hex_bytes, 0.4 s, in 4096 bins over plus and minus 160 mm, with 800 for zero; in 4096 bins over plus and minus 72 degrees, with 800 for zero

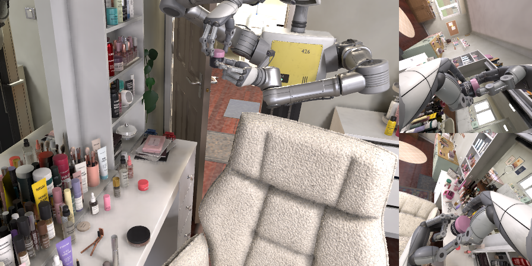R 75 262 1094, 0 100 0, -73 0 -68, 59, tips 12 13 134, 26 88 136, 7 88 135, -11 43 71. L 80 297 1096, -94 -34 6, 8 -6 99, 24, tips 14 -23 134, 16 -78 135, 7 -49 68, -11 -47 60. Camera 921, 3 45 89, 100 -6 0

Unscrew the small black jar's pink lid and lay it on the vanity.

8137F07FE7FE8017E5A4480A84D7F48007B17F48007C77F48008008008007FC7FD800800800EB17F380080A800800800800800800800800800
